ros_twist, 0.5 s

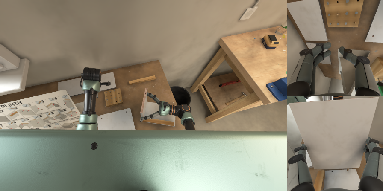R 366 -6 146, 17 99 -2, 99 -17 1, 126, tips 0 -81 142, 12 81 142, -12 81 143. L 461 304 149, 14 28 -95, -97 -13 -18, 19, tips 0 19 146, 12 -18 146, -12 -18 146. Base. Camera 114 1 830, 42 0 -91, 1 -100 0

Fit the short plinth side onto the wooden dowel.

right_twist: {linear: {x: 0.001, y: 0.005, z: -0.009}, angular: {x: 0.02, y: -0.02, z: 0.01}}
right_gripper: {position: 0.126}
right_thumb: {thumb_x: 0.000, thumb_y: 0.000, thumb_z: 0.000}
right_index: {index_x: 0.000, index_y: 0.000, index_z: 0.000}
right_middle: {middle_x: 0.000, middle_y: 0.000, middle_z: 0.000}
left_twist: {linear: {x: 0.000, y: 0.000, z: 0.000}, angular: {x: 0.00, y: 0.00, z: 0.00}}
left_gripper: {position: 0.020}
left_thumb: {thumb_x: 0.000, thumb_y: 0.000, thumb_z: 0.000}
left_index: {index_x: 0.000, index_y: 0.000, index_z: 0.000}
left_middle: {middle_x: 0.000, middle_y: 0.000, middle_z: 0.000}
cmd_vel: {linear: {x: 0.000, y: 0.000}, angular: {z: 0.000}}
